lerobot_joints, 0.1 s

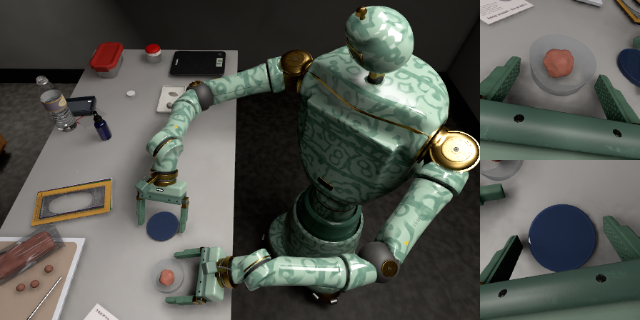R joints 81 40 -63 85 -132 83 -19, 650 -198 18, 47 32 -82, 57 -82 0, 104. L joints 69 8 -54 64 -132 39 -19, 709 -59 14, 62 -68 -38, -74 -68 0, 96. Torso joints 311. Camera 788 238 788, -44 -45 -78, -71 70 0
{"right_j1.pos": 80.7, "right_j2.pos": 40.1, "right_j3.pos": -62.6, "right_j4.pos": 84.9, "right_j5.pos": -132.1, "right_j6.pos": 82.8, "right_j7.pos": -18.7, "right_grip.pos": 94, "left_j1.pos": 69.2, "left_j2.pos": 7.7, "left_j3.pos": -54.2, "left_j4.pos": 63.6, "left_j5.pos": -131.7, "left_j6.pos": 39.4, "left_j7.pos": -19.1, "left_grip.pos": 87, "t1.pos": 311.3}

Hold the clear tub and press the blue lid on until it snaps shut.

{"right_j1.pos": 80.7, "right_j2.pos": 40.2, "right_j3.pos": -62.6, "right_j4.pos": 84.9, "right_j5.pos": -132.0, "right_j6.pos": 82.9, "right_j7.pos": -18.8, "right_grip.pos": 74, "left_j1.pos": 69.2, "left_j2.pos": 7.5, "left_j3.pos": -54.2, "left_j4.pos": 63.3, "left_j5.pos": -131.5, "left_j6.pos": 39.3, "left_j7.pos": -19.4, "left_grip.pos": 64, "t1.pos": 311.3}
